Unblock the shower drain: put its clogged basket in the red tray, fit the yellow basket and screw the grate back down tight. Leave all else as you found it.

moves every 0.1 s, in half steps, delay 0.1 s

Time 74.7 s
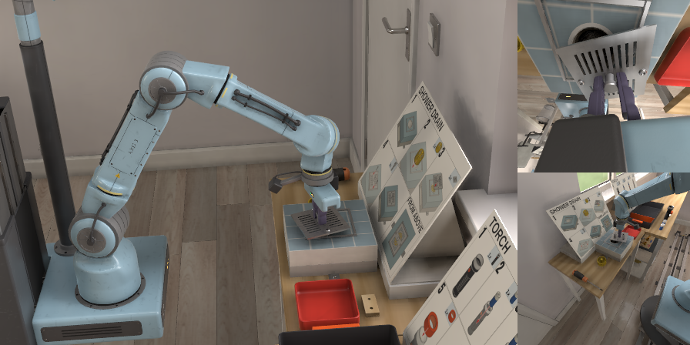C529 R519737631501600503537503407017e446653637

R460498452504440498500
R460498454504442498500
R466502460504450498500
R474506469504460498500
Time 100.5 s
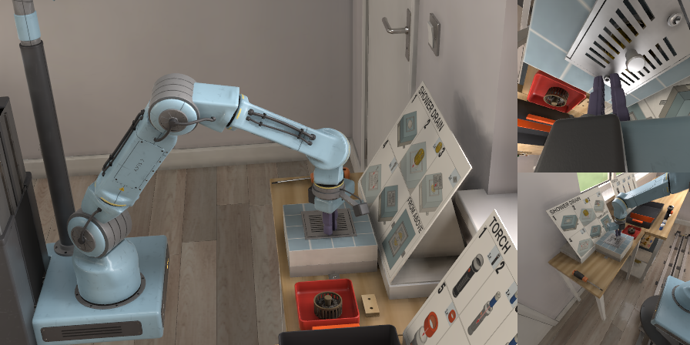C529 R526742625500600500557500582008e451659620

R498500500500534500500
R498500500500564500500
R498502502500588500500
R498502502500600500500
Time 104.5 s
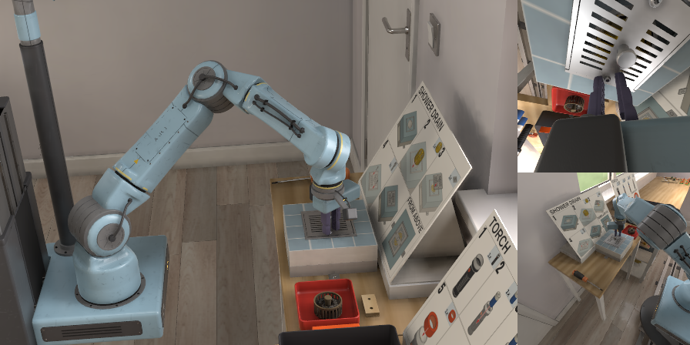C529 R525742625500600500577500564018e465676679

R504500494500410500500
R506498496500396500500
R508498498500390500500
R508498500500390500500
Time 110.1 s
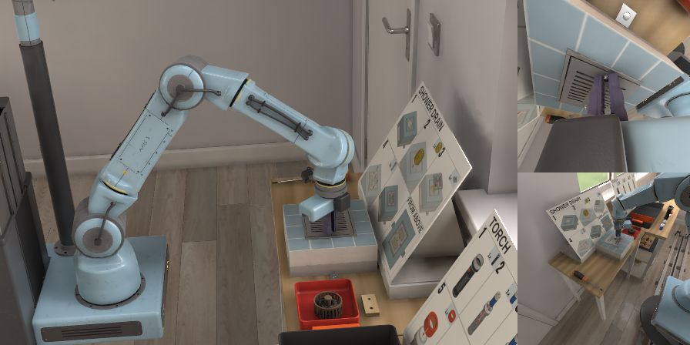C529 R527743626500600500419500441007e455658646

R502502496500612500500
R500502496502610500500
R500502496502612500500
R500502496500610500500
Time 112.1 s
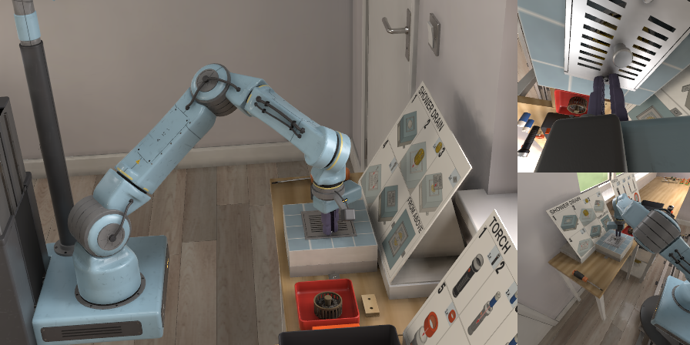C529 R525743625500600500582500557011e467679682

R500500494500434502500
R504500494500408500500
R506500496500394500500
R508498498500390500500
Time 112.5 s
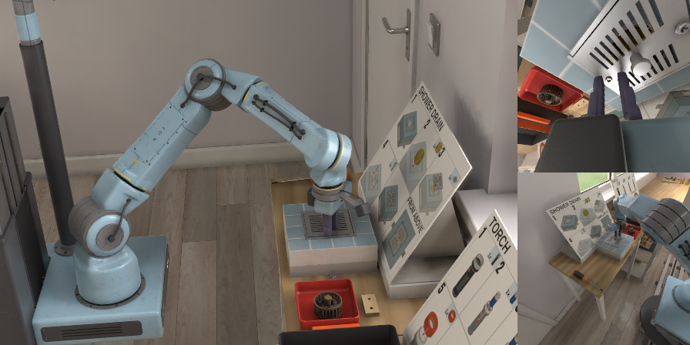C529 R525743624500600500540500591018e464673676

R508498500500388500500
R508498500500386500500
R508500502500390500500
R506500504500390500500
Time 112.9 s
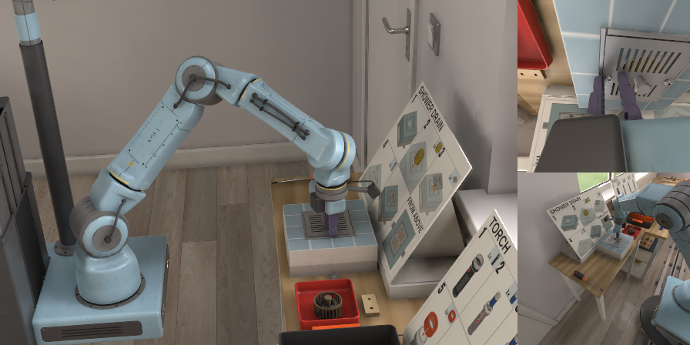C529 R527743624500600499458500591018e461666666

R504498504500388500500
R504500506500390500500
R504500506500388500500
R502500508500388500500
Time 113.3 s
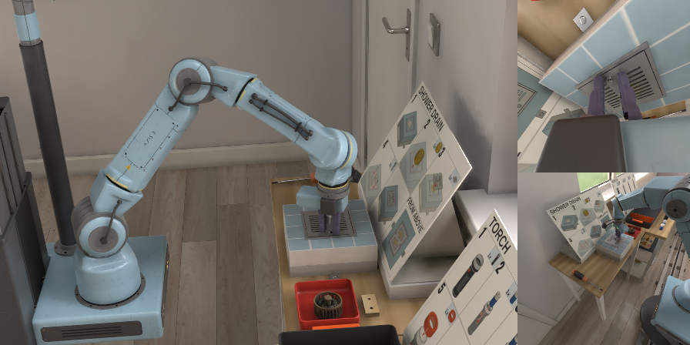C529 R528743625500600500404500527018e458662657

R500500508500390500500
R498500508500388500500
R496498506500388500500
R494500506500386500500
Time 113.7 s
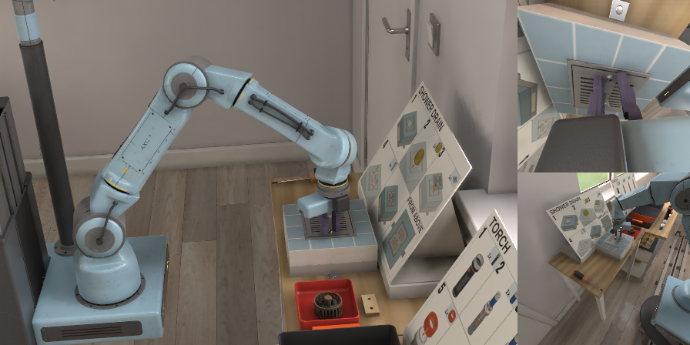C529 R528743627500600500417500445018e456660650

R494500504500390500500
R492500502498390500500
R492500502498388500500
R492500500500390500500
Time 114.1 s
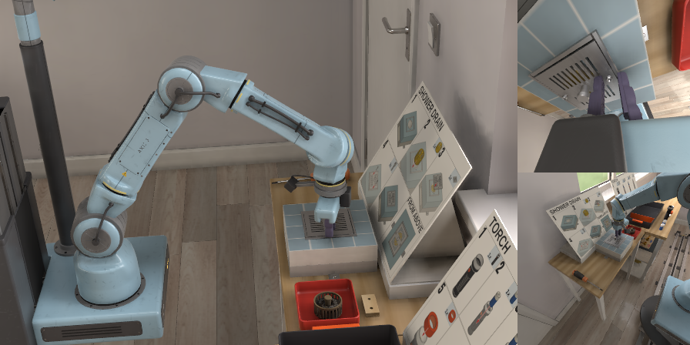C529 R526743628500600500486500401018e454658643

R494500498500392500500
R494500496500394500500
R494500496500394500500
R494500494500394500500
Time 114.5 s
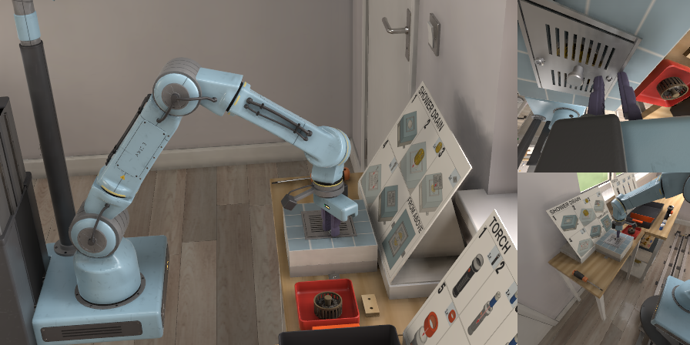C529 R525743627500600500565500424018e452657637

R494500494500394500500
R498500494500394500500
R500500492500394500500
R500500492500394500500
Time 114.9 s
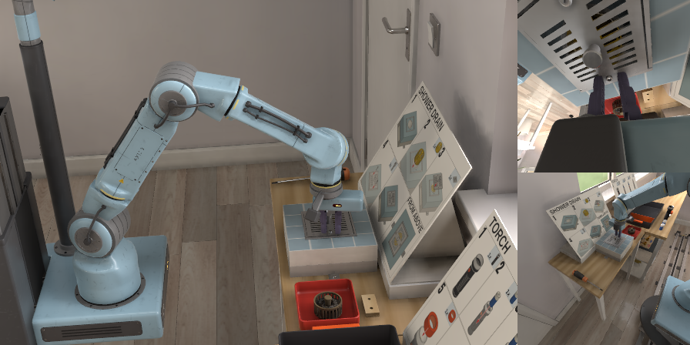C529 R524743626500600500600500495018e451657631

R500500492500394500500
R502500494502400500500
R504500494502412500500
R504500496500438500500
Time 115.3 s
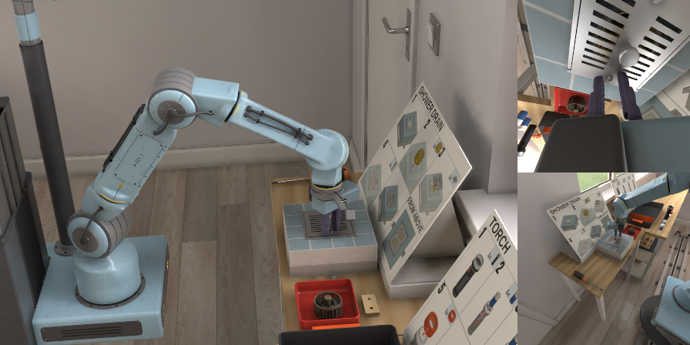C529 R525743625500600500575500566018e451658625

R502500498500472500500
hold
hold
hold
R502500504500500500482
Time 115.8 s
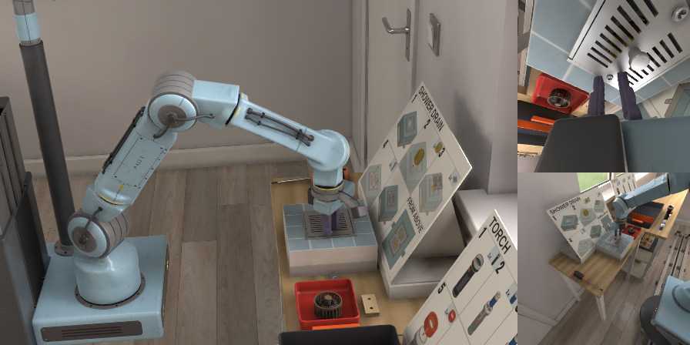C529 R525743624500600500560500580018e451658622

R504500506500506500500
R502502506500534500500
R498502502500566500500
R498502502500588500500
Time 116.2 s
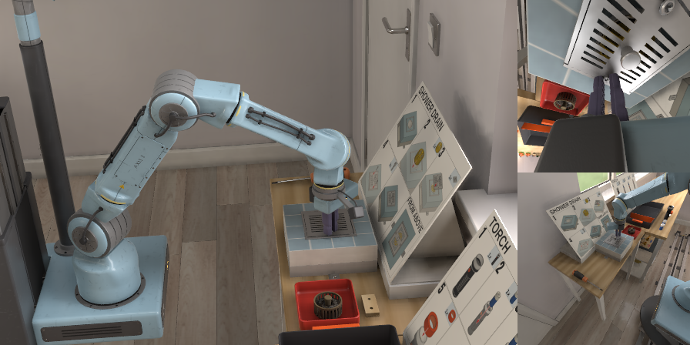C529 R526743625500600500573500568008e451658624

R498502504500602500500
R498502504500604500500
R500502504500606500500e504496534
R500502504500608502500
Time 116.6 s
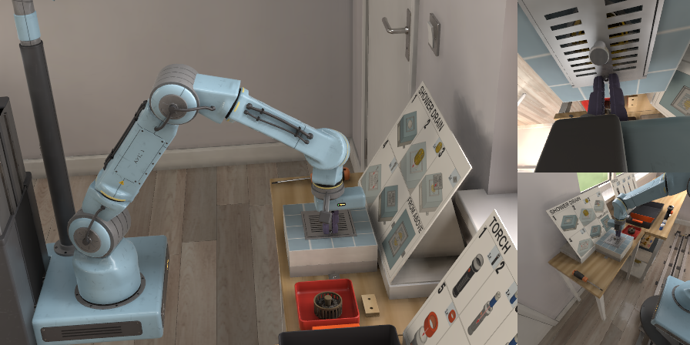C529 R525743626500600500600500498007e451657629

R502502504500604502500
R502502504500606500500
R504502504500606500500
R504502502500606502500
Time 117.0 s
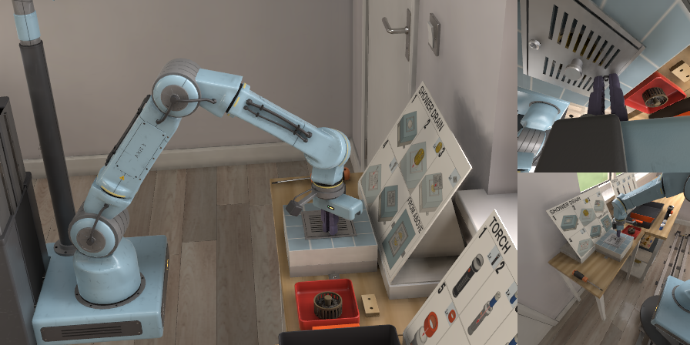C529 R525743626500600500567500425007e452657635

R506502502500610502500
R506502500500614500500
R506502500500612500500
R506502500500612500500
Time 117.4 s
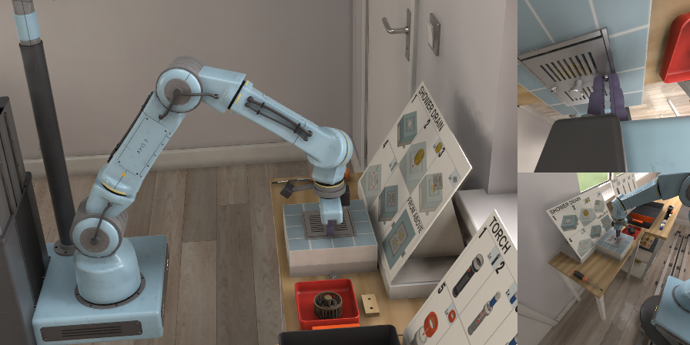C529 R526743627500600500488500401007e453657641

R506502498500610500500
R504502498500614500500
R504502496500614500500
R504502496500610500500
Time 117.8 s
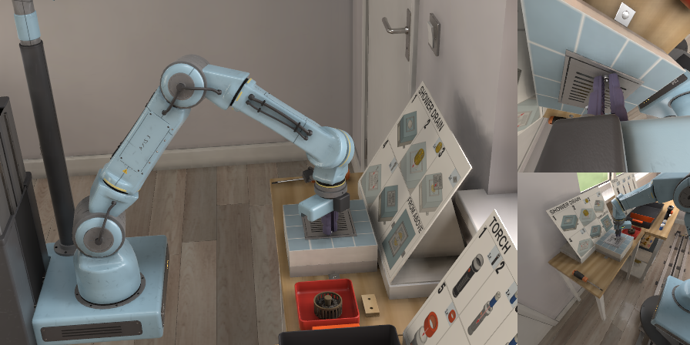C529 R527743626500600500418500443007e455658648

R502502496500614500500
R502502496502612500500e512516539
R500502496502612500500
R500502496500612500500
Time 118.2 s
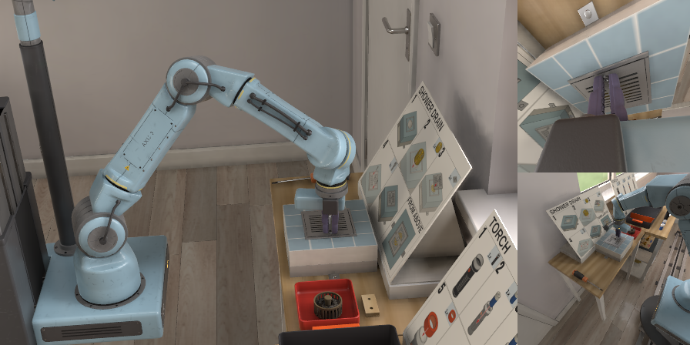C529 R527743626500600500403500525007e457661655

R498502496500614500500
R498502498500612500500
R496502498500610500500
R496504500500612500500
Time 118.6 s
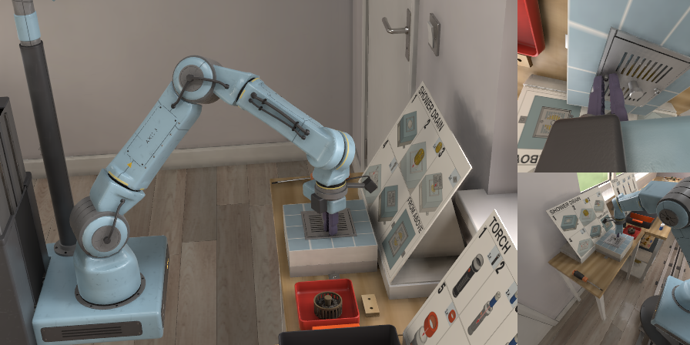C529 R527743625500600500456500590007e460665664

R496504500500612500500
R496504502500612502500
R496504502500612502500
R496504504500600500500
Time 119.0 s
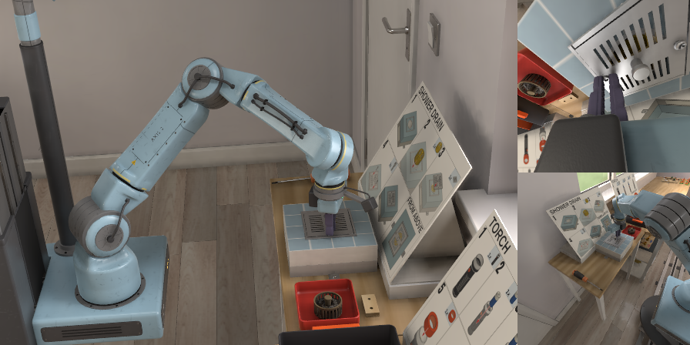C529 R526743625500600500539500592007e463671673

R498504504500588500500e520544543
R498504504500560500500
R500504504500526500500e511522519
hold
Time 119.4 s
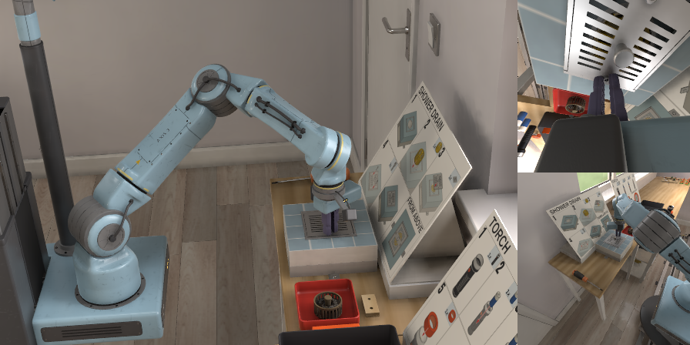C529 R525743625500600500582500557007e467679681

hold
R500504502502498500511
R496504500
R496502498500492500500
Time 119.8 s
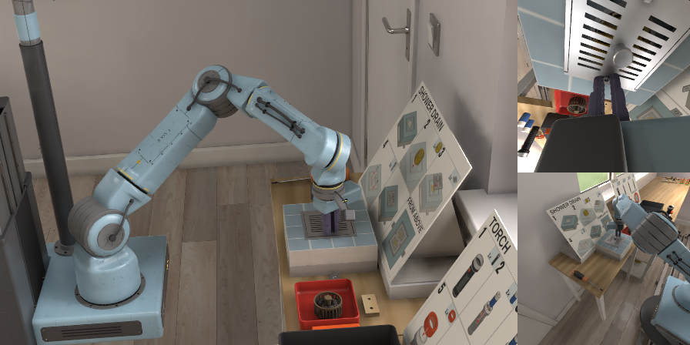C529 R525743625500600500583500556013e468680682

R496502496500466502500
R500500496500436500500
R504500494500410500500
R506500496500396500500
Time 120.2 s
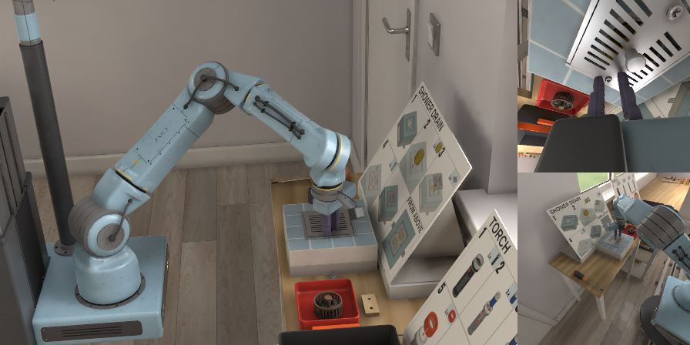C529 R525743624500600500558500581018e466677680

R508500496500392500500
R508498500500390500500
R508498502500390500500
R506498502500390500500
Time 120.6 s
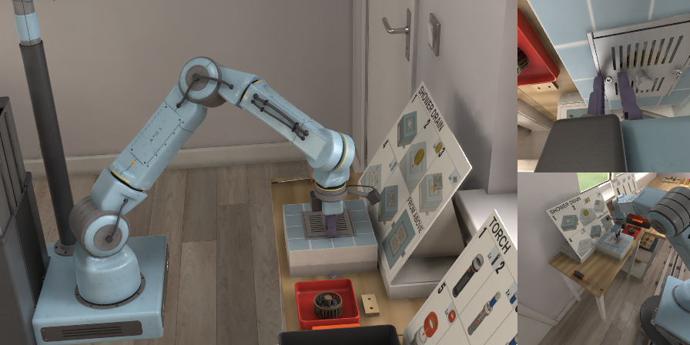C529 R527743624500600500479500598018e462669670

R506500502500390500500
R506500504500390500500
R504500506500392500500
R504500506500390500500
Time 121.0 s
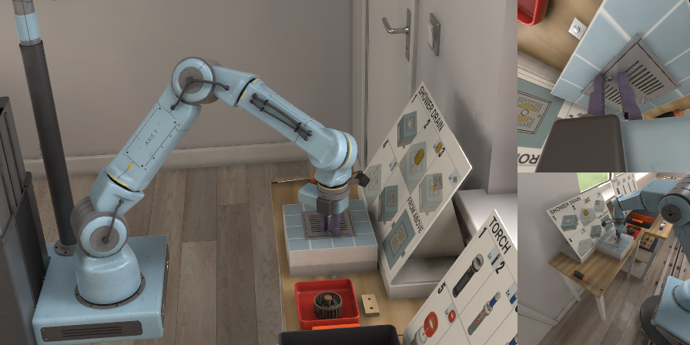C529 R528743625500600500413500550018e460664660

R502500506500388500500
R500498508500390500500
R498498508500392500500
R496500506500392500500
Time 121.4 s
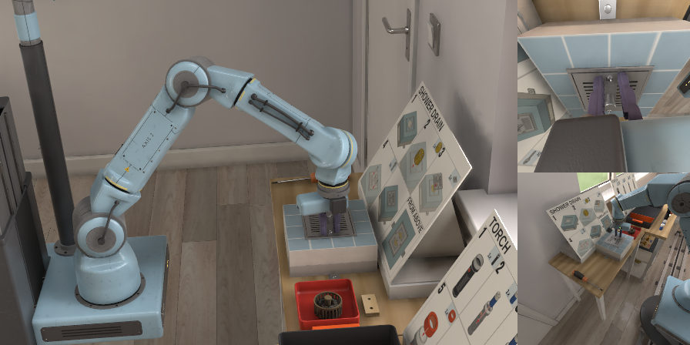C529 R528743626500600500405500469018e457661652

R494500506500390500500
R494500506500388500500
R494500504500392500500
R494500502500390500500
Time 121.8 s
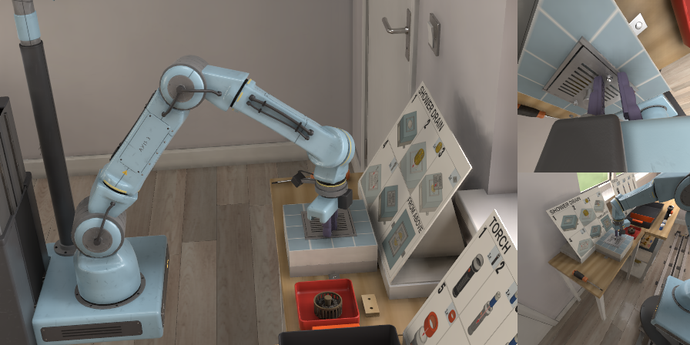C529 R527743628500600500461500408018e455658646

R492500500500390500500
R492500498500390500500
R494500496500390500500
R494500496500390498500
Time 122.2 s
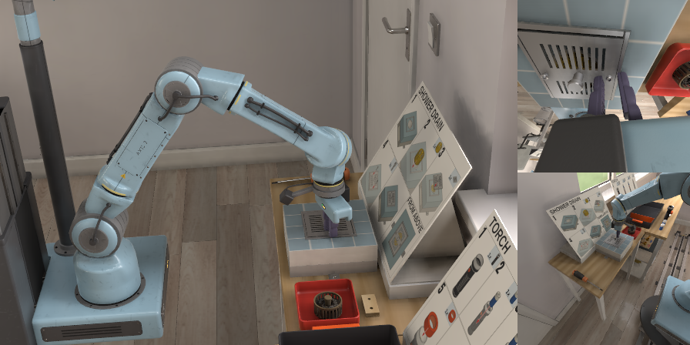C529 R525743628500600500542500409018e453657639

R494500496500392498500
R494500494500396500500
R498500494500398500500
R498500492500396500500
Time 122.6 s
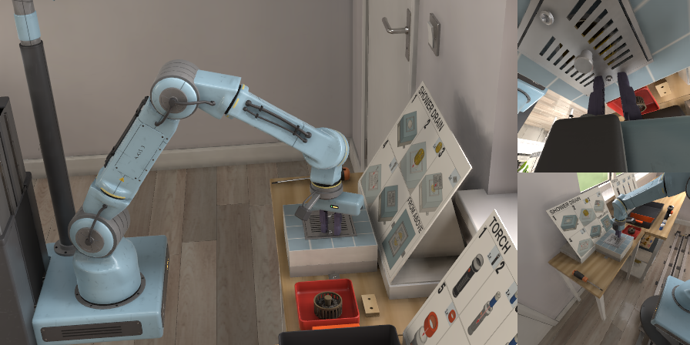C529 R524743626500600500595500469018e451656633

R500500492500394500500
R502500492500398500500
R502500494500402500500
R502500494500414500500
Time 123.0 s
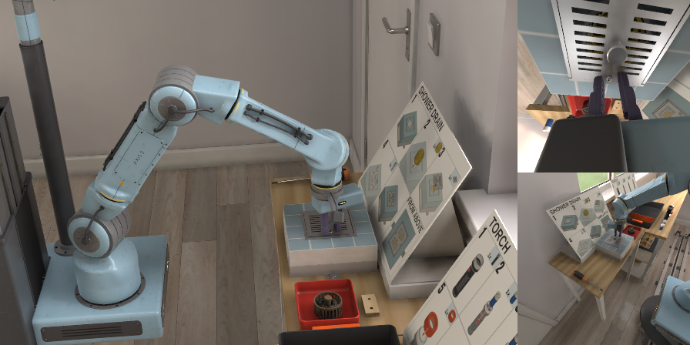C529 R525743625500600500588500547018e451657627

R502500496500446500500
R502500498500478500500
hold
hold
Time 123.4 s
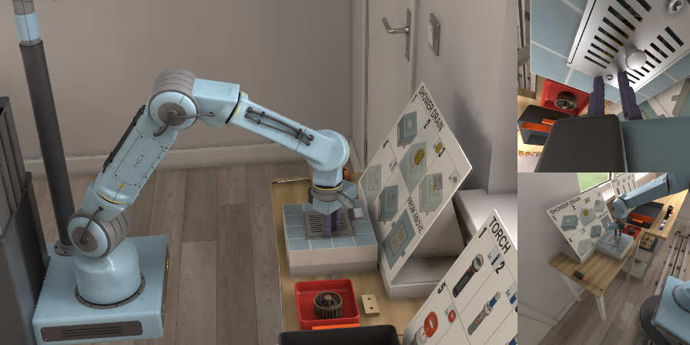C529 R525743624500600500568500573018e451658624

hold
R502500504500500500482
R504500506
hold
R500500500500506500500
R498502500500534500500
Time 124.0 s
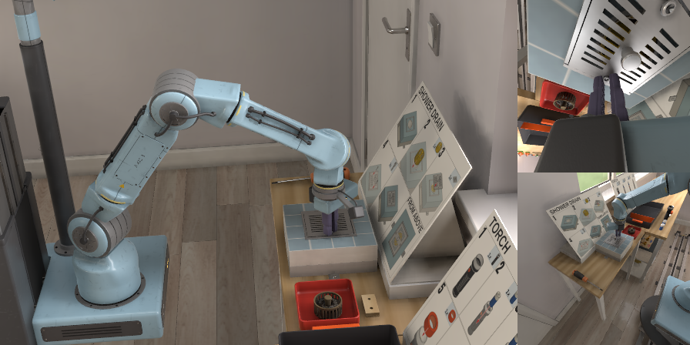C529 R526743625500600500568500573008e451658624

R498502500500564500500
R498502502500586500500
R498502502500602500500e500496532
R498502504500606500500
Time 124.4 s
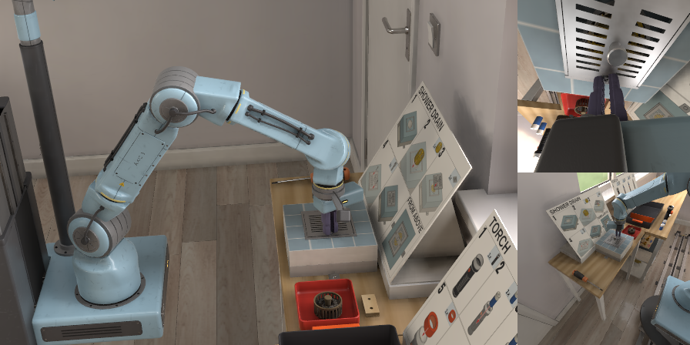C529 R525743626500600500592500538007e451658627

R500502504500606500500
R500502504500604500500
R502502504500604500500
R502502504500608500500
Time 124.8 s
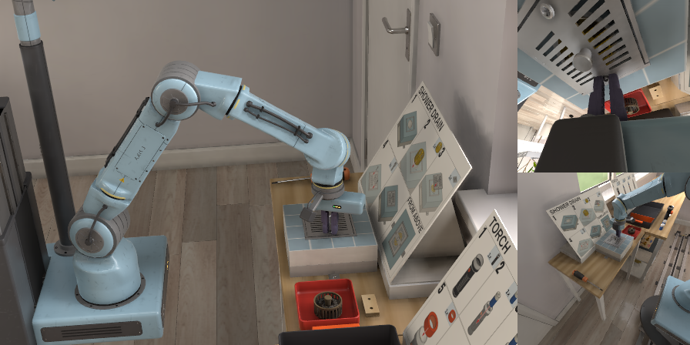C529 R525743626500600500592500460007e452657633

R504502502500610502500
R504502502500612502500
R504502502500610500500
R506502500500610500500
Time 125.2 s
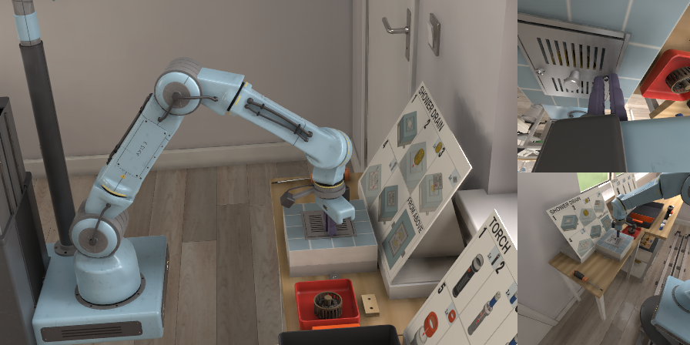C529 R526743627500600500531500405007e453657639

R506502500500610500500
R506502498500612500500
R504502498500612500500
R504502498500610500500e512510535
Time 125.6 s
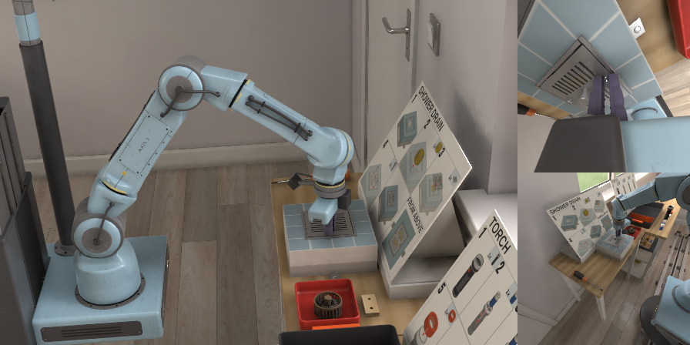C529 R527743627500600500449500414007e454658645

R504502498502610500500
R502502496502610500500
R502502496500612500500
R500502496500608500500
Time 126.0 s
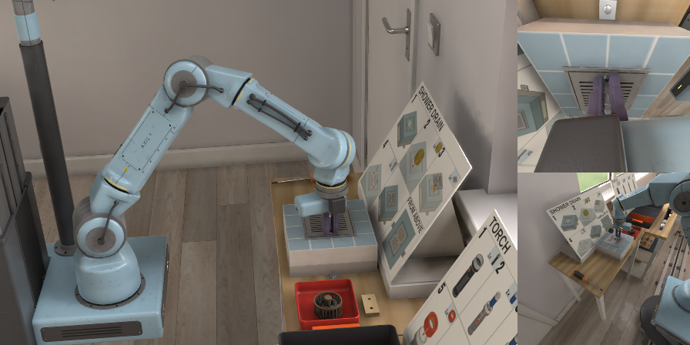C529 R527743626500600500402500482007e457660653

R500502496500608500500
R500502498500612500500
R498502498500612500500
R498504498502610500500e516524545
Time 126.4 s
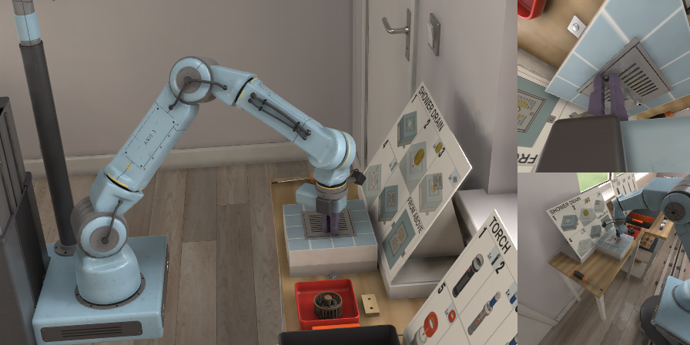C529 R527743625500600500421500561007e459663660

R498504498502612500500
R498504500500608500500
R496504500498610500500
R498504502500598500500
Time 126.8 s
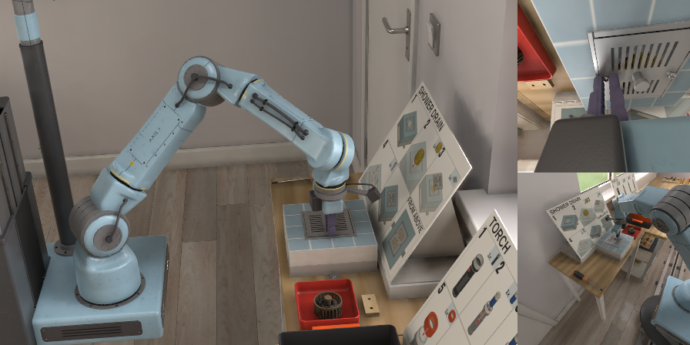C529 R526743625500600500494500600007e462669670

R498504502500588500500
R498504502500556500500
hold
R500504502500504500500
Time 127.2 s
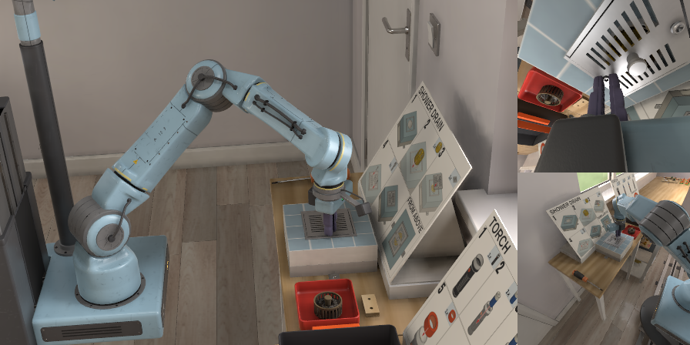C529 R526743625500600500553500585007e465675677

hold
hold
R500504502500500502511
hold
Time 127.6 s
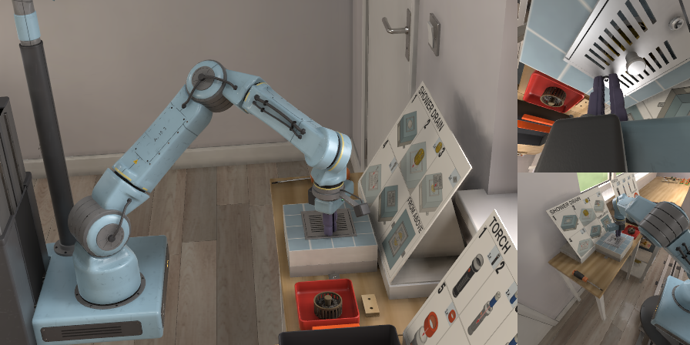C529 R526743625501600500555500584007e465675678

R502502502502498500500
hold
R500500502
R500496500
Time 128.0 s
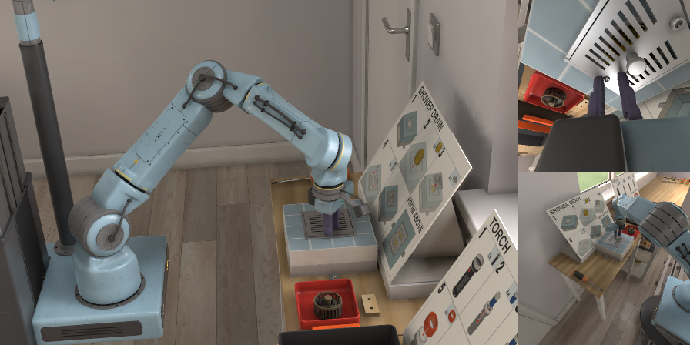C529 R525743625500600500555500583018e465675678

R498492498500488500500
R500488496500458500500
R504486496500428500500
R506486498500406500500
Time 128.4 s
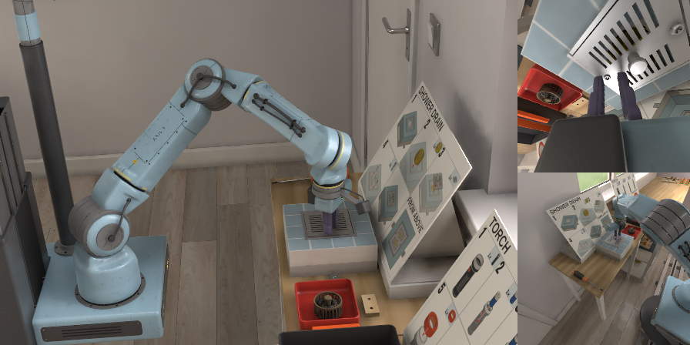C529 R525741624500600500543500590018e464673676

R508486500500394500500
R508486500500388500500
R508486504500386500500
R505488514500388500500
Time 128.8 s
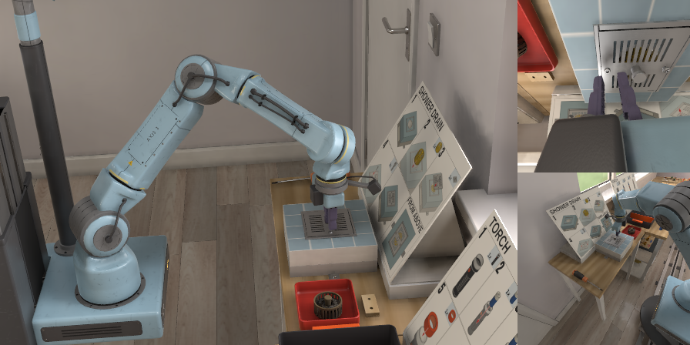C529 R527739624500600500468500595018e460666666

R503490522500390500500
R503490528500388500500
R501492528500388500500
R500494530500390500500
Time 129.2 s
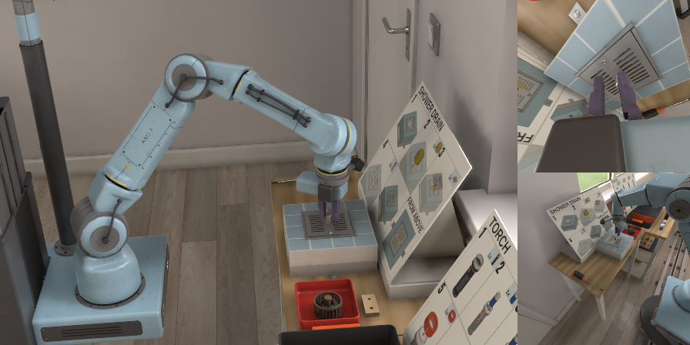C529 R528736629500600500407500537018e456660659

R498494530500390500500
R496494534500388500500
R494496532500390500500
R494498532500390500500
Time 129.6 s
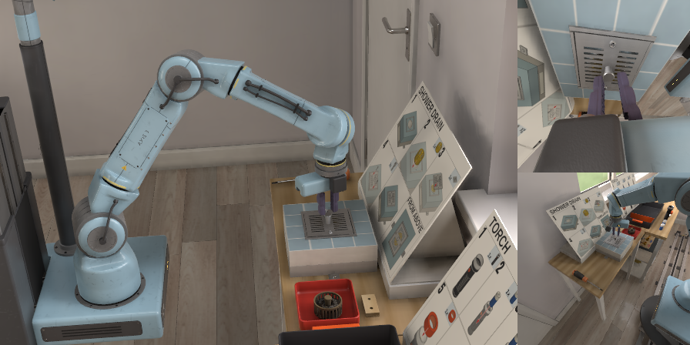C529 R528735636500600500411500454018e452657654

R492500532500388500500
R491502530500390500500
R491502528500390500500
R491502522500388500500
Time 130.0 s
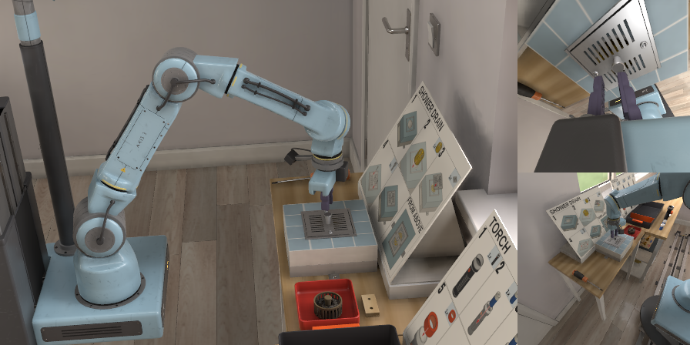C529 R526735643500600500476500403018e450655650

R491504516500390500500
R492508510500390500500
R494510506500390500500
R496512500500392498500
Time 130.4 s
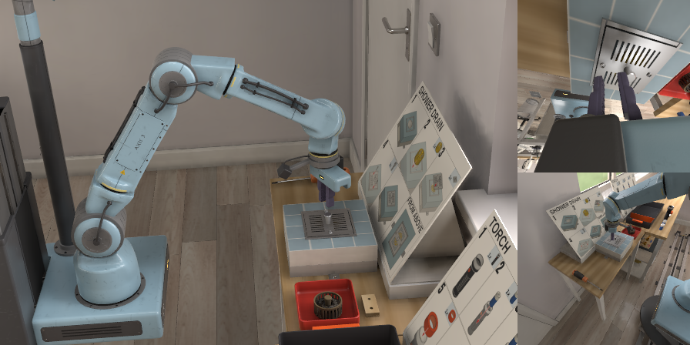C529 R524736646500600500558500418018e449654646

R496512498500394498500
R496510498500392500500
R500510498500394500500
R500510496500396500500e505504484
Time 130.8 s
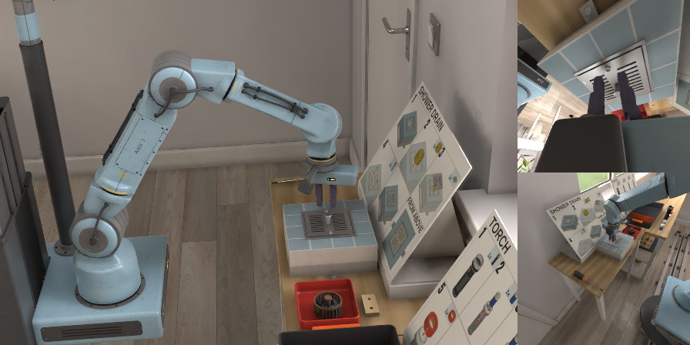C529 R523738646500600500599500488018e449655641

R502510494500394500500
R504510494500392500500
R504510492500394500500
R504508496500404500500
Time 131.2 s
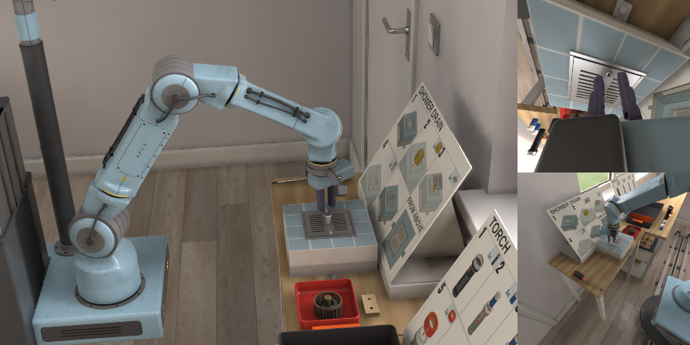C529 R524741645500600500577500564018e450656636

R504508498500418500500
R504508498500448500500
R502504498500480500500
hold
